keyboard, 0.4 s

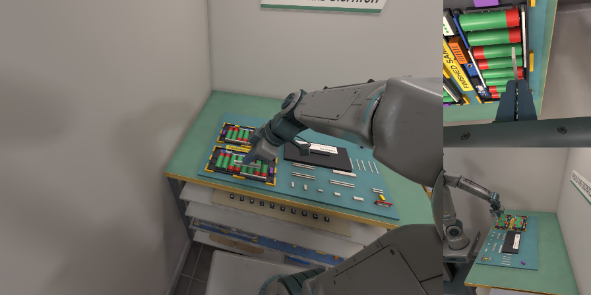R 79 434 370, -44 89 11, -26 0 -97, 2. Base. Camera 515, 0 72 70, 100 0 0

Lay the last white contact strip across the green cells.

> a51 f12 w3 l1 x1
